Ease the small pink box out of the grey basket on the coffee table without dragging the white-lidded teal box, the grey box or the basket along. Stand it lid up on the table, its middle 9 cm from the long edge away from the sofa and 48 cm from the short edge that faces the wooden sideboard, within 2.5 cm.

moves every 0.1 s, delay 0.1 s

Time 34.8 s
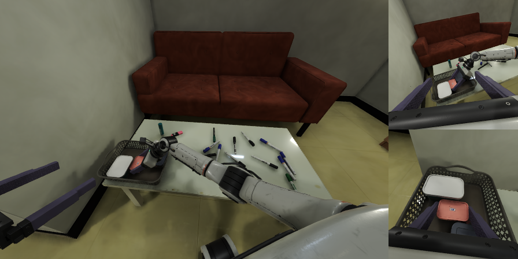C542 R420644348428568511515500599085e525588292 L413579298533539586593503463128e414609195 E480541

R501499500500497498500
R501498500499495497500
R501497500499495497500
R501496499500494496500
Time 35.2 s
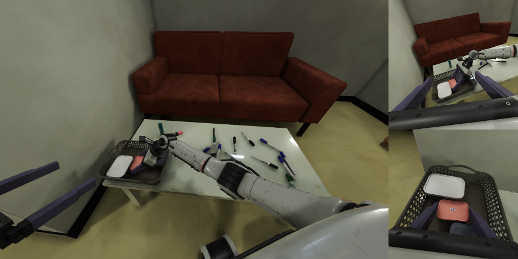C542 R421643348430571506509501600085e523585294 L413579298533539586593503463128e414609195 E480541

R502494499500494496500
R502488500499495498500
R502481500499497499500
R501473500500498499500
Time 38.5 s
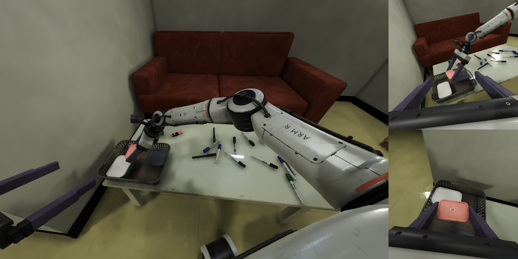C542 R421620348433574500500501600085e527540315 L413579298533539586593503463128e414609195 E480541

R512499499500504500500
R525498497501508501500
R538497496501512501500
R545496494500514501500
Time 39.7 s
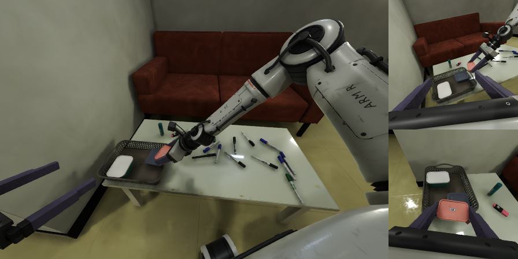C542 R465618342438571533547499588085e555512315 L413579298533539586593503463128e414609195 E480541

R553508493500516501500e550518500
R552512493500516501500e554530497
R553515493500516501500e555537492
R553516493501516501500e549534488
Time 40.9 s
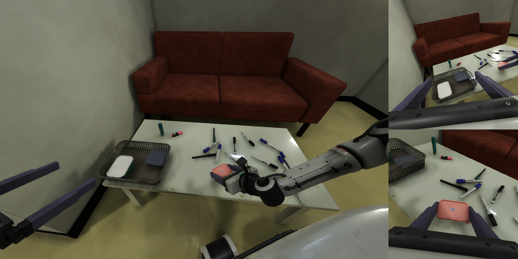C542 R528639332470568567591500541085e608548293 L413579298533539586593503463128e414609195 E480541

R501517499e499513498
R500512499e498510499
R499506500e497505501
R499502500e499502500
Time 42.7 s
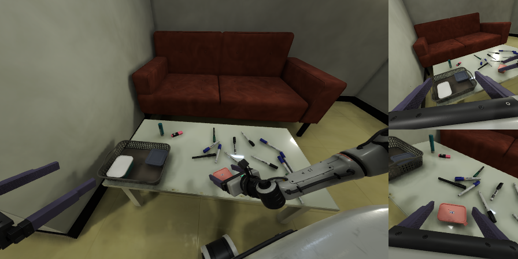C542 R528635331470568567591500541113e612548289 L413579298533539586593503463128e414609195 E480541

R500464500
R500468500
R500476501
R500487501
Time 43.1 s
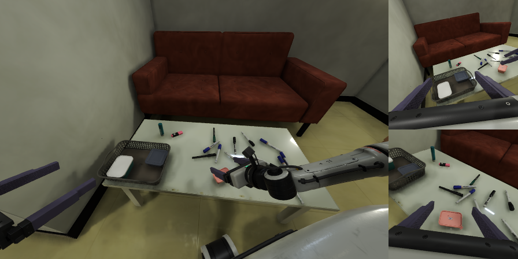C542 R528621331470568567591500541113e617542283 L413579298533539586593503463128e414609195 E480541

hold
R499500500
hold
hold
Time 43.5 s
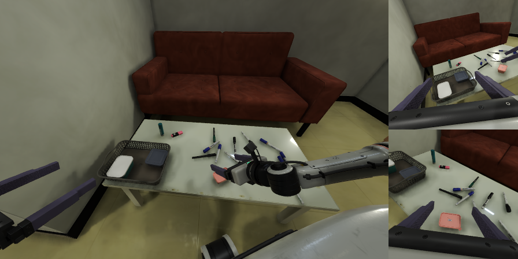C542 R528619331470568567591500541113e617542283 L413579298533539586593503463128e414609195 E480541

hold
hold
hold
hold
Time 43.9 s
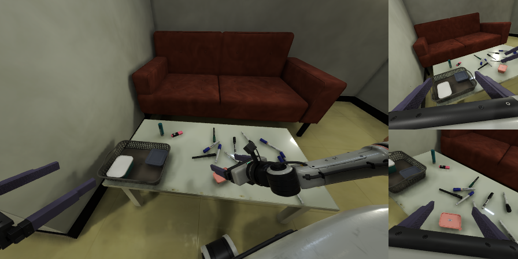C542 R528619331470568567591500541113e617542283 L413579298533539586593503463128e414609195 E480541

hold
hold
hold
hold
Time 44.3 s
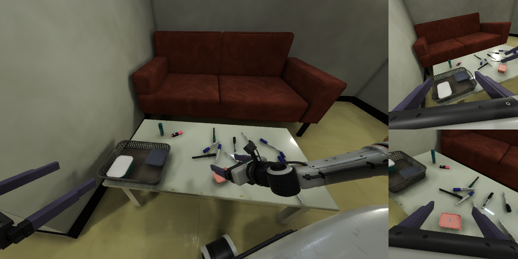C542 R528619331470568567591500541113e617542283 L413579298533539586593503463128e414609195 E480541

done
